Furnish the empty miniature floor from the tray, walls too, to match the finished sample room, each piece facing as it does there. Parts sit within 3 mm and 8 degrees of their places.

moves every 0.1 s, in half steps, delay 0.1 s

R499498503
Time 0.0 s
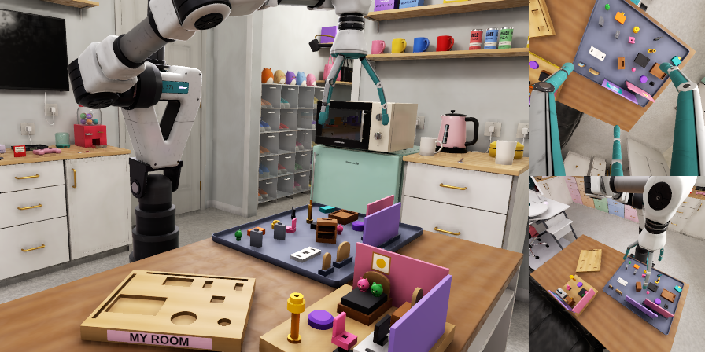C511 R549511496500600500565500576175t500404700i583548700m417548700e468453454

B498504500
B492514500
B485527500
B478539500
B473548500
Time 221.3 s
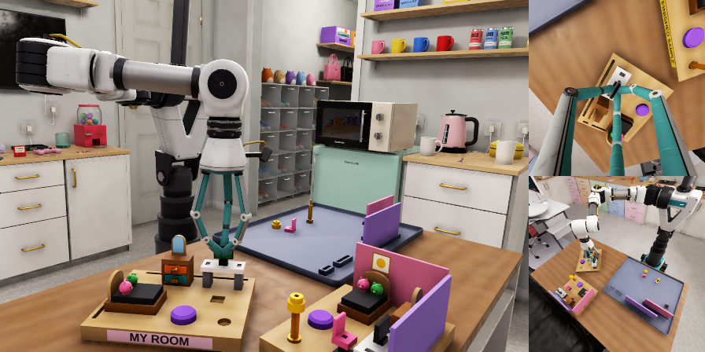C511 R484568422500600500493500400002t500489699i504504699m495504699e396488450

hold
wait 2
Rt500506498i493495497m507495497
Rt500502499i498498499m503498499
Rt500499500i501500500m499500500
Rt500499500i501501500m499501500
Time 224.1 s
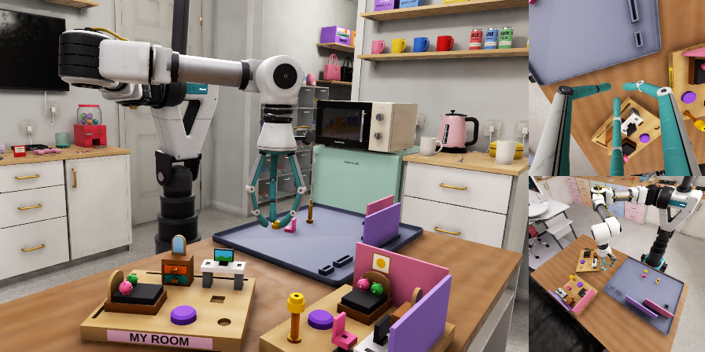C511 R511562455500600499508499400026t500480699i517510699m483510699e422483452

R593498623502486499500
R592498621502486499500
R592498621502486499500
R592498621500486500500e607498547
R593498623500486500500e608498554
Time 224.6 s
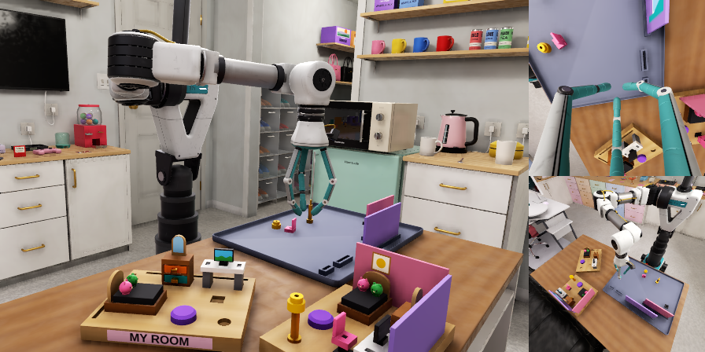C511 R530562478500600500517500402026t500480699i517510699m483510699e443483459

R593496623500486500500e607498561
R592498621499486498500e605502566
R593496620499486498500e606504575
R593498623499486498500e602506582
R593498623502486499500e599510588
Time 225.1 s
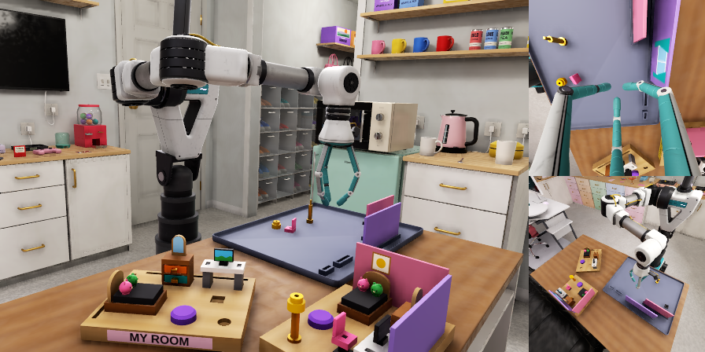C511 R548562501499600500527500404026t500480699i517510699m483510699e465483472

R593498623502486499500e596510596
R592498621500486500500e596510608
R592498621499486498500e591512615
R591500619499486498500e585514622
R584502611499486498500e575516623
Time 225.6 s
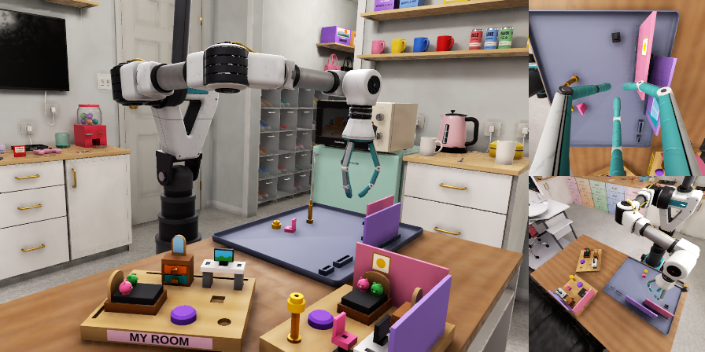C511 R567562524499600500536500407026t500480699i517510699m483510699e484484493

R573508599499486498500e565520617
R556526575499488498500e548528595
R537544553e531534567
R520562528e518540538
R509566513502498499500
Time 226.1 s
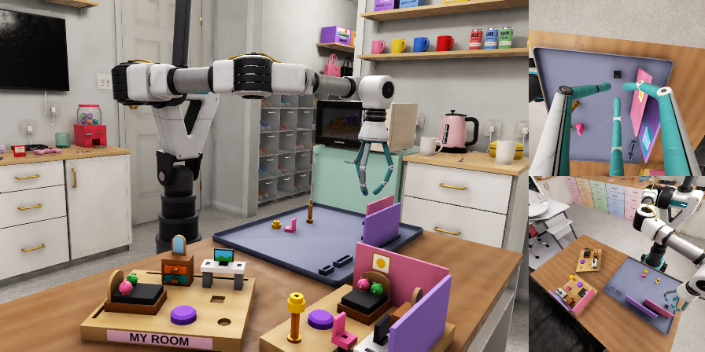C511 R580566540499600500543500410026t500480699i517510699m483510699e493489511

R503558505
R497548504
R499530503
R498518501499500498500
R498508501
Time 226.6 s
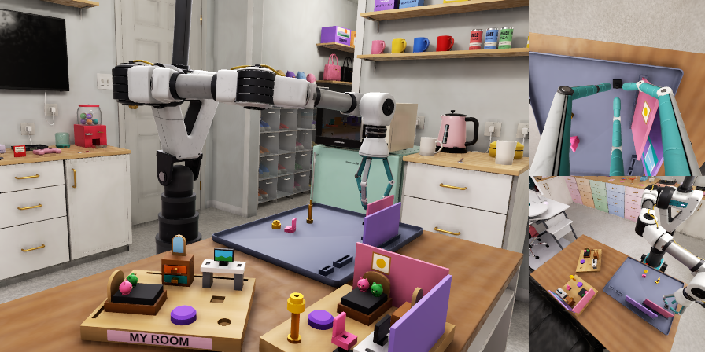C511 R581577541499600500543501410026t500480699i517510699m483510699e494495512

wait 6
R498498501
hold
hold
R498506501
R498514501
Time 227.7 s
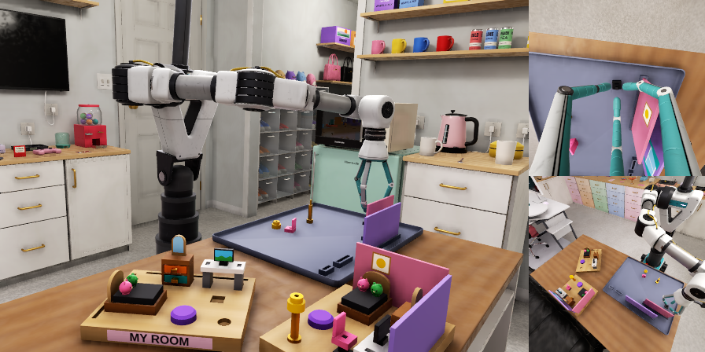C511 R581578541500600500543500410026t500480699i517510699m483510699e493495511

R498530501
R498540501
R498538501
R498528501
hold
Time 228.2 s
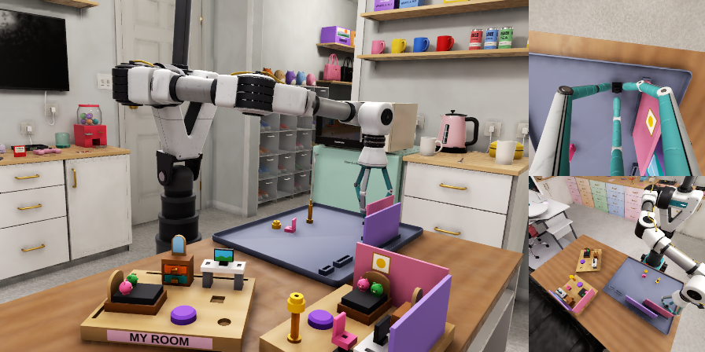C511 R581584541500600500543500410026t500480699i517510699m483510699e494499512

R498506501
hold
hold
hold
Rt500502500i498498500m502498500
Rt500508500i493496500m507496500
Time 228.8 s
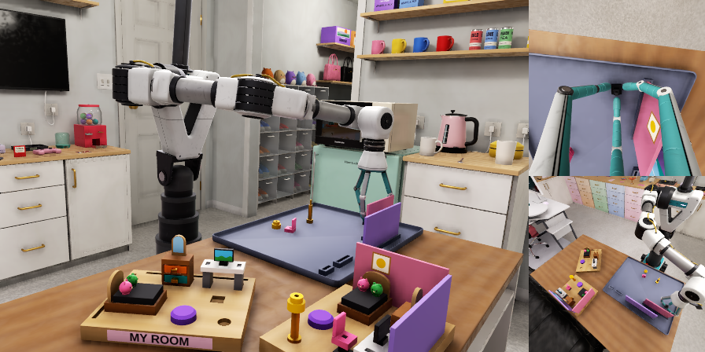C511 R581585541500600500543500410026t500481699i516510699m483510699e493499512

Rt500501500i499499500m501499500
Rt500505499i493496498m507496498
Rt500502500i498499500m502499500
Rt500504500i497498500m504498500
Rt500499500i500499500m500500501
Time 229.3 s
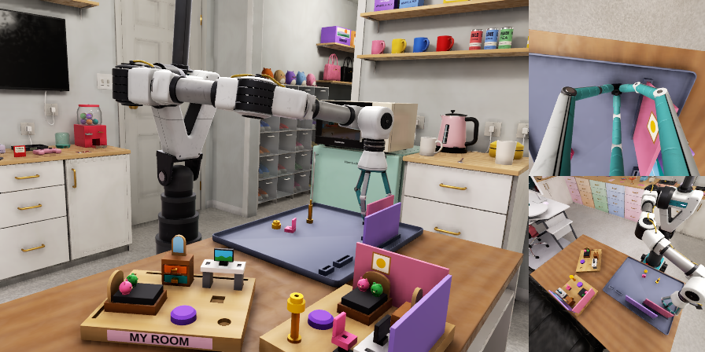C511 R581585541500600500543500410013t500486699i511506699m489506699e493499512

Rt500503498i494496497m506496497
Rt500505498i492495497m508495497
R498492501t500507498i492496497m508495497
R496484502
R496464502e503478501
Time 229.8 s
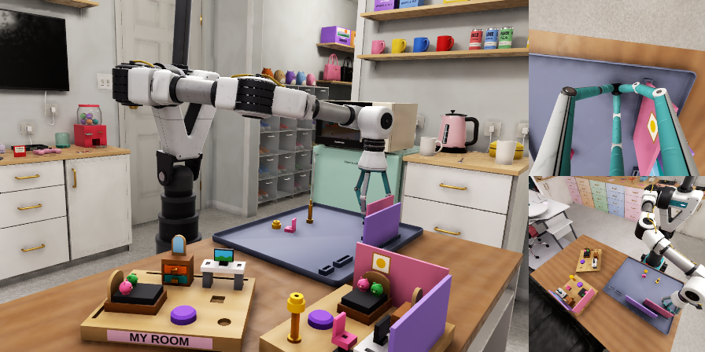C511 R581585541500600500543500410010t500487698i509506698m491505699e493499512

R496444500500498500500
R490428490500496500500i492495497
R480418475500494500500m508495497
R462416450500492500500
R445414427500490500500t500507498e455448411
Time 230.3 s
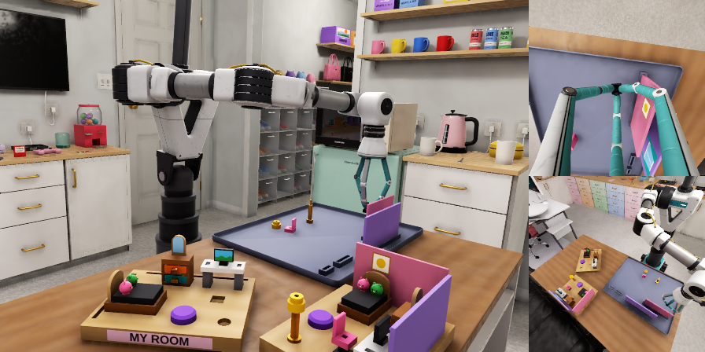C511 R578572537500600500546500411010t500487698i509505698m491505699e491491506

R431418408500490500500e440448396
R421426399501488502500e429454393
R419444394501488502500e424468395
R418464392501488502500e423478403
R418482392499488503500
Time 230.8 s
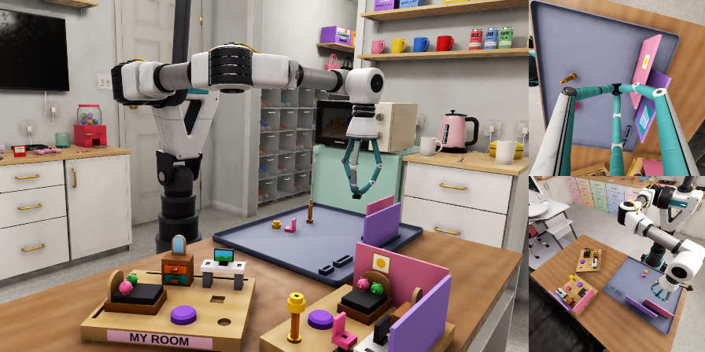C511 R564559518501600500553500415010t500487698i509506698m491506699e477483485

R419492394499488503500
R419496394498488501500
R419496394500488500500
R419498394500488500500e411500430
R419498394500488500500
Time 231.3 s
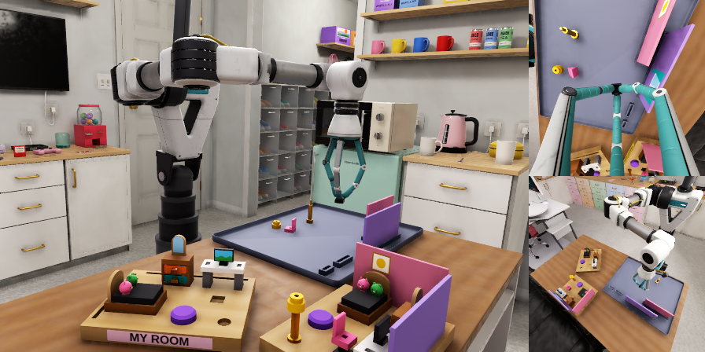C511 R548559497500600500559500420010t500487698i509506698m491506699e459483468

R419498394498488501500
R419498394499488503500
R420498393499488503500t500506498m508494496
R420498393499488503500e409508458
R420498393498488501500e410506462
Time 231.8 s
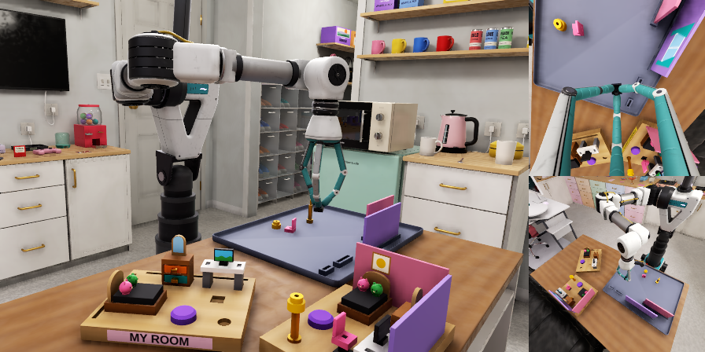C511 R532559475500600500566500425010t500487698i509505698m491505698e441483458

R419496394498488501500e410504466
R419496394500488500500e410504471
R419498394500488500500e412508474
R418498392500488500500e416506479
R419498394498488501500
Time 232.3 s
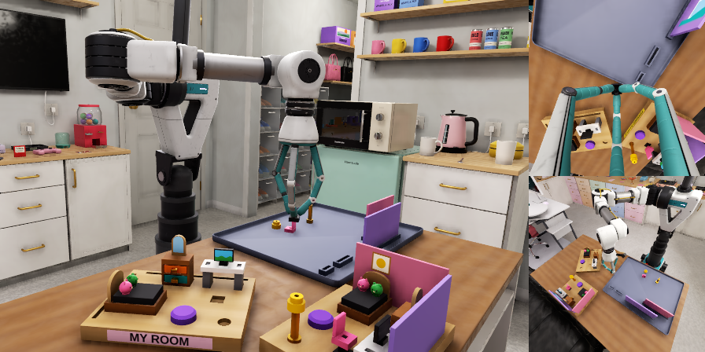C511 R516559454500600500572500430010t500487698i509505698m491505698e423484452

R419496394498490501500
R419498394498490501500
R419498394499488503500
R419498394499488503500e441504495
R420496393498488501500i492494497m507494497
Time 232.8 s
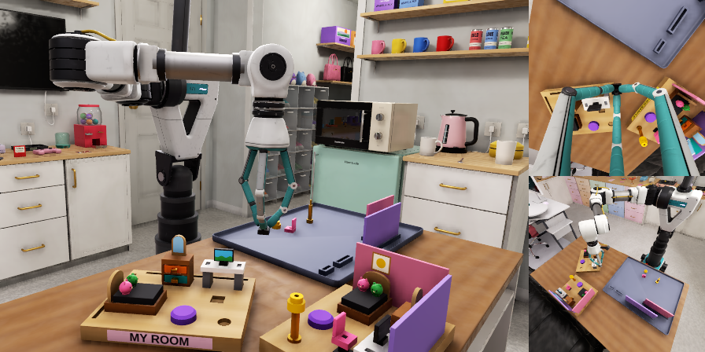C511 R498559430499600500578500437010t500487698i509505698m491505698e409486450

R421496395500488500500
R426500403500488500500
R435508417498488501500
R455524440
R469542462498494501500
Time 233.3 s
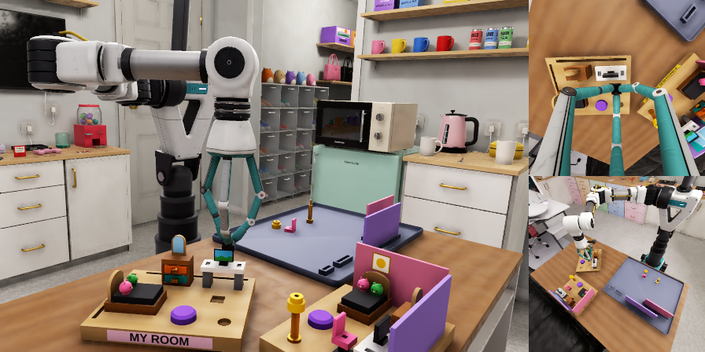C511 R486560414500600500582500442010t500487699i509505698m491505698e401487450

R483558482e497520499
R492568493
R496568497
R498562501
R499552503499500498500
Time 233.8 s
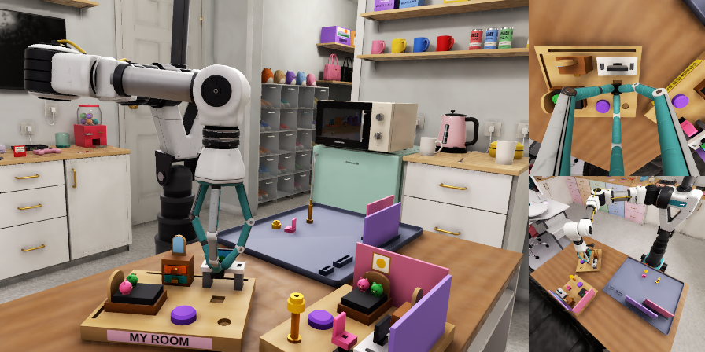C511 R484573411499600500583501444010t500487699i509505698m491505698e400491450

R500538504
R500524504
hold
hold
hold
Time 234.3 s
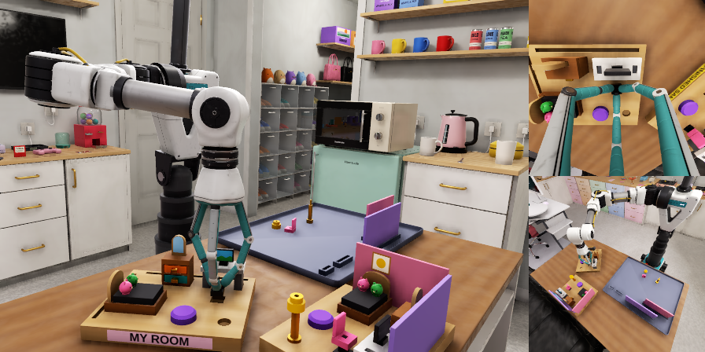C511 R484578411500600500583500444010t500487699i509505698m491505698e400494450

R499498503
hold
hold
Ri493494497m507495497
hold
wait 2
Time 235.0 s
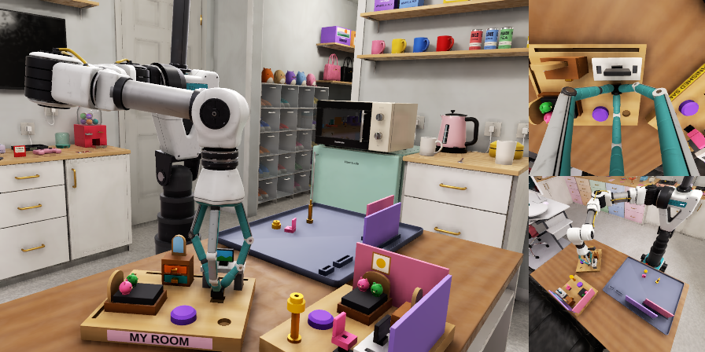C511 R484578411500600500583500444010t500487699i509505698m491505698e400494450

hold
R502496504
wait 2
R500496504500504500500
R500498504500508500500
R500498504500510500500
R502498504500510500500
R502496504500508500500
hold
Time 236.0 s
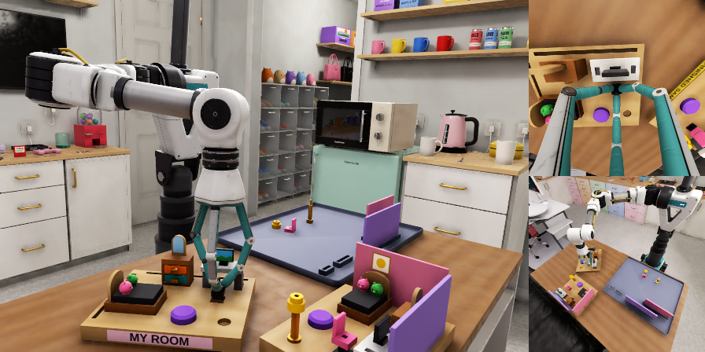C511 R484578411500600500580500439010t500487699i509505698m491505698e401494450

hold
hold
hold
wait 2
R499498503493500499500
R499498503488500499500
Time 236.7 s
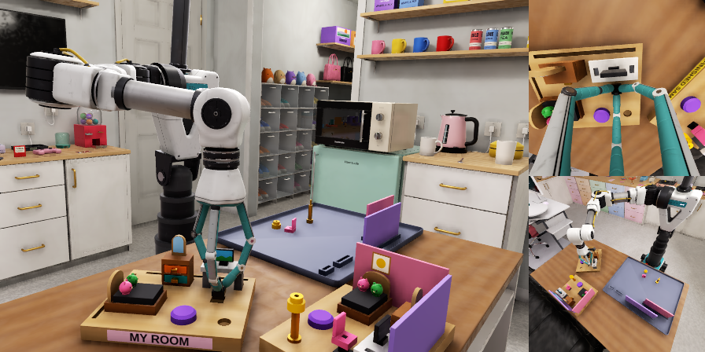C511 R484578411500600499579500438010t500487699i509505698m491505698e400494450

R498498505483498498500
R498496505481498499500
hold
hold
hold
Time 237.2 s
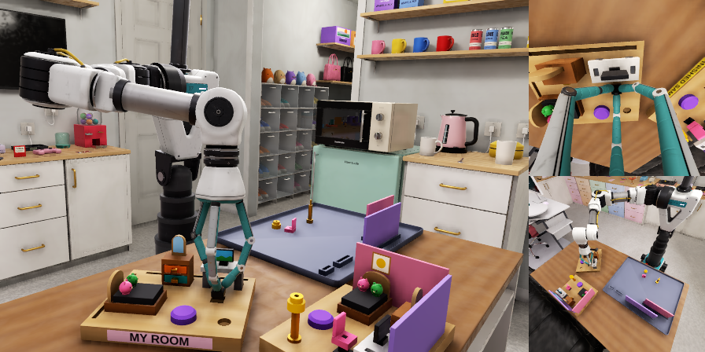C511 R484578411501599490579493439010t500487699i509505698m491505698e397494450

hold
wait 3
R500498504491500500500
R499498507482498500500
R500498509475498500500
R499498507475498500500e485498501
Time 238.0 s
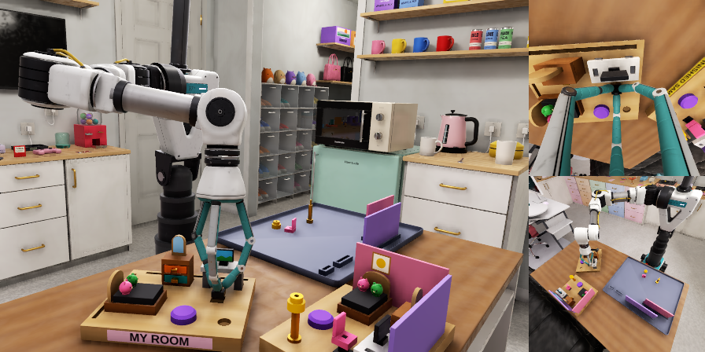C511 R484579411500599484579490440010t500487699i509505698m491505698e396494450

R499496507479498500500
R500496504
hold
hold
R499496503500500500500
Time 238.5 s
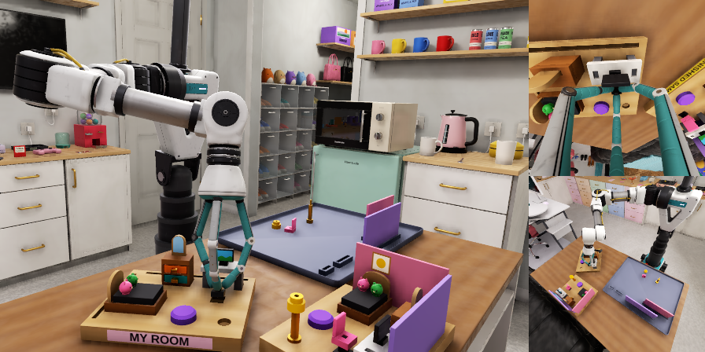C511 R484578411501597474580484442010t500487699i509505698m491505698e395494450

Ri492494497m506494497
hold
hold
R501498497501500506500
R502498495502498512500
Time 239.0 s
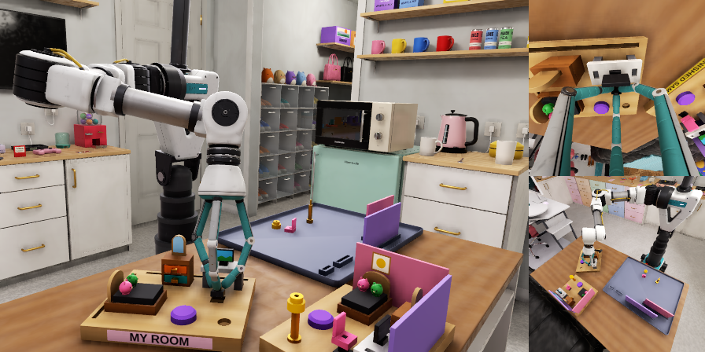C511 R484578411500597474580485442010t500486699i509505698m491504698e395494450

R502500492503498519500
R500500491503498519500
hold
R499496498502500508500
hold
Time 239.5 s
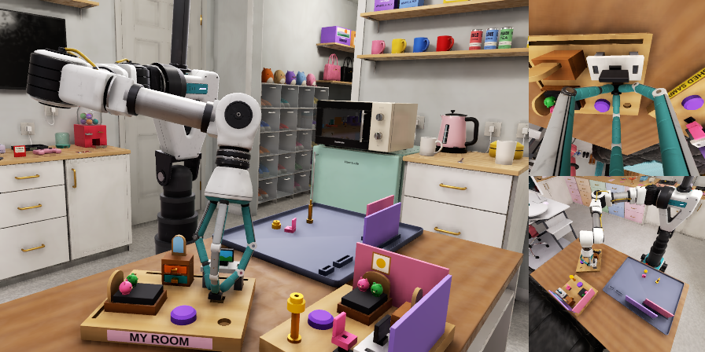C511 R484579409491597476582494443010t500486699i509505698m491504698e402493450

hold
hold
hold
Rm506496498
hold
hold
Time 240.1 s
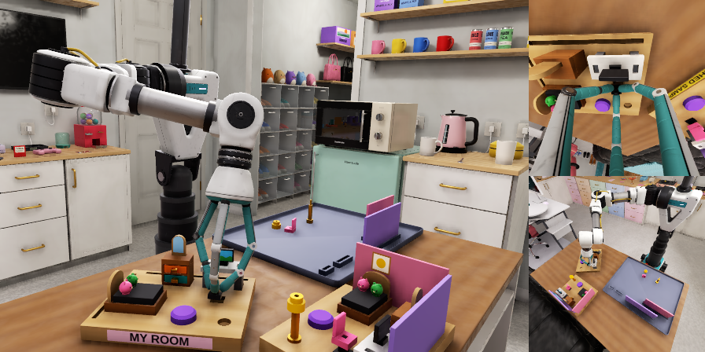C511 R484579409490597477582495443010t500486699i509505698m490505699e403493450

R500498504
R502500508
R503500510
R503500510
R502498508
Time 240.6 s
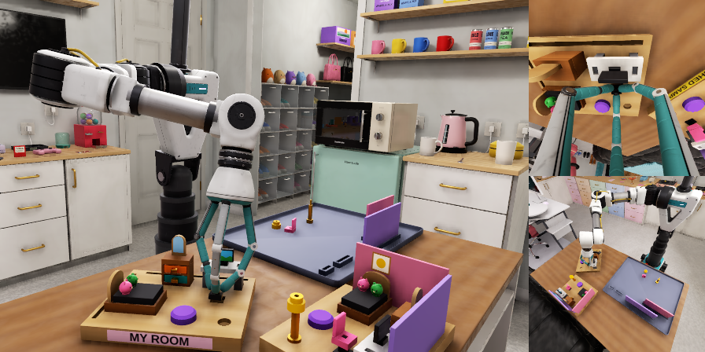C511 R484579410490597477582495443010t500486699i509505698m490505699e403493450

hold
hold
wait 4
R498496501513502495500
R498494501526504489500
R496492497537506485500
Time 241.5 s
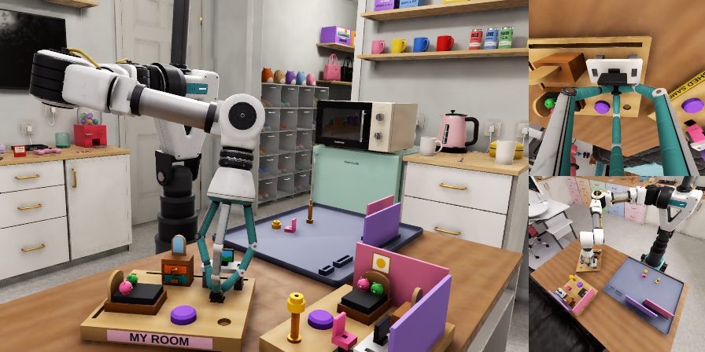C511 R484579410491597480582496442010t500486699i509505698m490505699e403493450

R497492499539506484500
R498492501529504487500
hold
R499496503
hold
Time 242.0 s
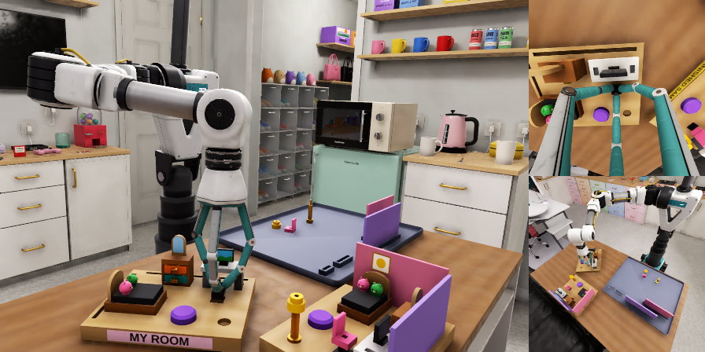C511 R484579411499600499580500439010t500486699i509505698m490505699e401494450

hold
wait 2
R500498500
R499498498
R500500496
R499500494500502500500
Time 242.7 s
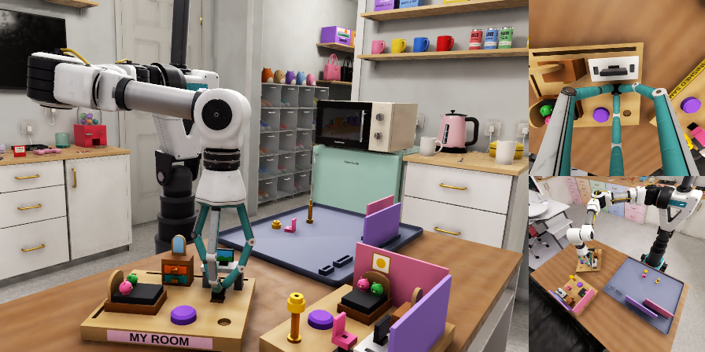C511 R484579411500600500580500439010t500486699i509505698m490505699e401494450

R500502496
R499504498
R498506501
R499508503
R499510503
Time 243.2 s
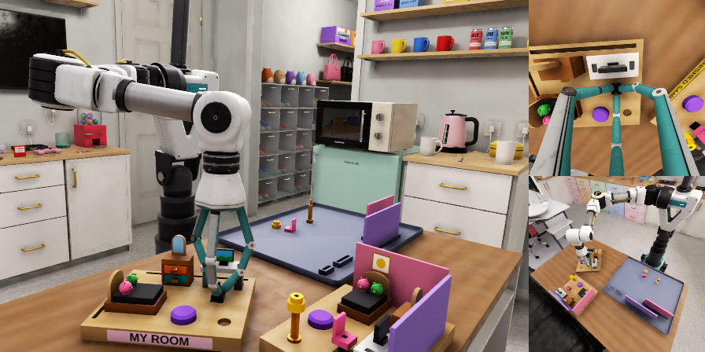C511 R484580410500600500579500439010t500486699i509505698m490505699e402495450

R499510503
hold
hold
hold
hold
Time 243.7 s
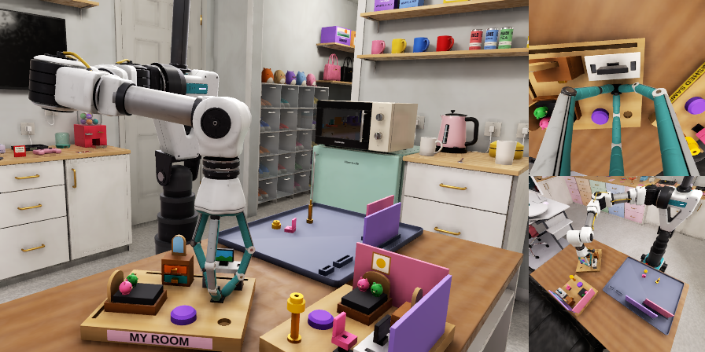C511 R484582410500600500579500439011t500486699i509505698m490505698e402495450

hold
hold
R499500503
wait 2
Rt500503499i497497498m503497498
Rt500499500i500500501m500500501
Ri501500500m499501500
Rt500499500i501501500m498501500
Rt500498500i502501500
Rt500497500i503501500m497501500
Rt500494500i506504500m494504500
Rt500496501i506504501m494504501
